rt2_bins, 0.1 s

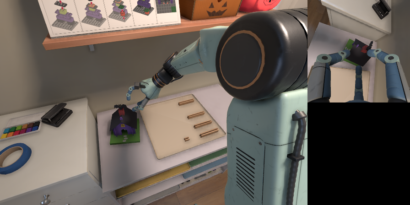R 498 115 266, 18 65 -74, 97 -24 2, 49, tips 0 -33 146, 28 16 147, -28 16 147. Base. Camera 50 182 710, 67 -24 -70, -34 -94 0

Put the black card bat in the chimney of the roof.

0 127 128 128 128 128 128 166 128 128 128 128 128 128 128 128 128 128 128 128
